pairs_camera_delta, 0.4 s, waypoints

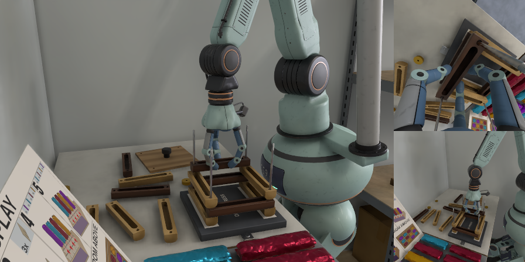R 61 77 866, 3 96 26, 26 25 -93, 33, tips 0 -25 146, 21 13 146, -20 13 146. Base. Camera 444, 0 -95 -31

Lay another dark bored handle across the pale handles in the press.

position x=+0 y=-2 z=-1 grip=+5 thumb thumb_x=+0 thumb_y=-3 thumb_z=+0 index index_x=+3 index_y=+2 index_z=+0 middle middle_x=-3 middle_y=+2 middle_z=+0 | base forward=+0 left=+0 turn_left=+0.0
